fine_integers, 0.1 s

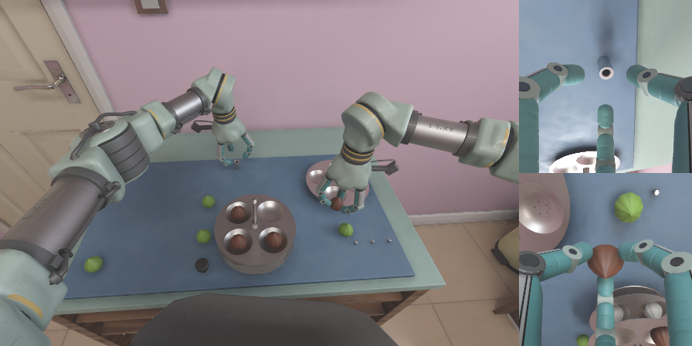R 498 -163 103, -2 1 -100, -90 43 2, 29, tips 0 -23 146, 19 11 146, -20 11 146. L 682 120 78, 13 -8 -99, 86 50 8, 46, tips 0 31 146, 27 -15 146, -27 -16 147. Base. Camera 108 4 598, 69 5 -72, 7 -100 0
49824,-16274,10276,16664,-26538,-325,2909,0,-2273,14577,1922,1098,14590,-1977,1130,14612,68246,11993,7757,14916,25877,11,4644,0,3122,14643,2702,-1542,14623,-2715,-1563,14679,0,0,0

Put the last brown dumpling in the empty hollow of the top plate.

49987,-9772,12191,15590,-27133,-526,1414,0,-1862,14436,1292,801,14333,-1321,783,14331,68253,11951,7677,14911,25860,31,4662,0,3064,14638,2716,-1539,14618,-2688,-1552,14669,16,-3,-2
